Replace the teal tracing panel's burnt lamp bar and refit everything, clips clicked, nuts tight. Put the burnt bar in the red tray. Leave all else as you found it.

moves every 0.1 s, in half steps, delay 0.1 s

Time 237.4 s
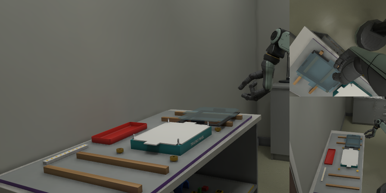C509 R605554598420544541536590476016t520538649i531574650m508573650r487548580e639511491

hold
R496500495500498500500
R481502487505486494500t500499500i500501500m500501500
R461506477508470491500
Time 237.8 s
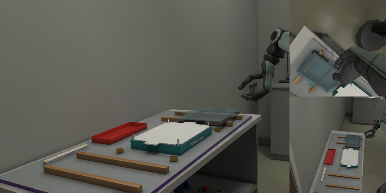C509 R604554598419544540537590477016t520538649i531574650m508573650r487548580e639511491

R441510464513454488500
R427510456516442484500
R423510449515438483500
R424512446515436483500
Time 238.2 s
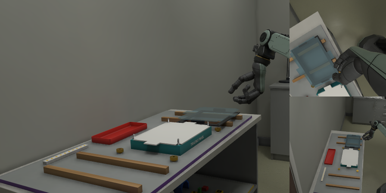C509 R591556589414550513551586502018t519538649i531574650m508574650r487548580e635512489

R428514445516436484500
R434512443517436486500
R438510442515436487500
R441510439512434486500
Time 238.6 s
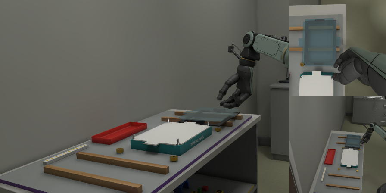C509 R576559575423561479551577538018t519538649i531574650m508574650r487548580e629512487

R447508437513434488500
R451506438513436488500
R455504437513436488500
R457502436511434488500
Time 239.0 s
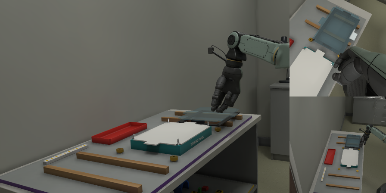C509 R565561561448571453532567567018t519538649i531574650m508574650r487548580e623512485

R461502437509434489500
R464500438509434489500
R468500439509434489500
R473500439509434489500
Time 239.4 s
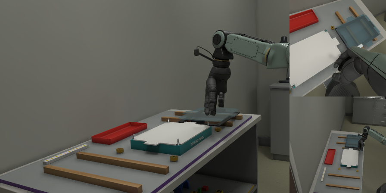C509 R558561547483579441499560580018t519538649i531574650m508574650r487548580e618512482

R475500441507434489500
R478500442507434489500
R481500445505434490500
R483500445505434490500
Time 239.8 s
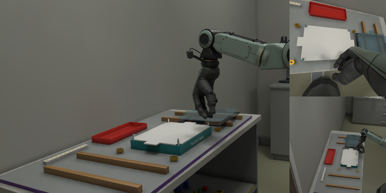C509 R555562535520582447464557574018t519538649i531574650m508574650r487548580e613513478

R484500448505434490500
R484502450507434489500
R487502452507434489500
R489502451505434488500
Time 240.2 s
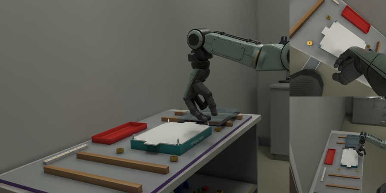C509 R553561525549582469436558551018t519538649i531574650m508574650r487548580e609513473

R487502454505434488500
R488502456507434489500
R489502457507434489500
R487504460504434486500
